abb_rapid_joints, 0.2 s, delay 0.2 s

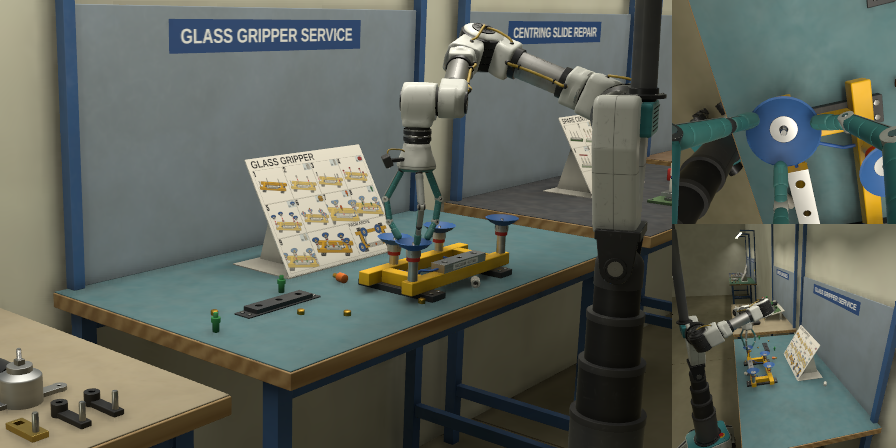R joints 113 8 -104 115 105 -72 162, 419 126 144, 0 0 -100, 49 -87 0, 57, tips 0 -35 200, 29 20 200, -32 14 200. Torso joints 377. Base. Camera -237 2114 618, 38 -90 -21, -92 -39 2
MoveAbsJ [112.6,7.9,-104.1,114.6,105.4,-71.9,162.1], vmax, fine, tool0;
g_MoveTo 57.2;
Set_thumb [0.0,-34.9,199.9];
Set_index [28.6,20.3,199.8];
Set_middle [-32.0,14.3,199.8];
Set_torso [376.7];
Set_base [0.0,0.0,0.0];

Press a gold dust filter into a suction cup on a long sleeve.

MoveAbsJ [113.0,7.4,-100.3,117.6,103.9,-74.3,143.7], vmax, fine, tool0;
g_MoveTo 66.4;
Set_thumb [0.0,-37.6,199.9];
Set_index [32.6,19.8,200.2];
Set_middle [-33.7,18.4,199.9];
Set_base [0.1,0.2,0.0];
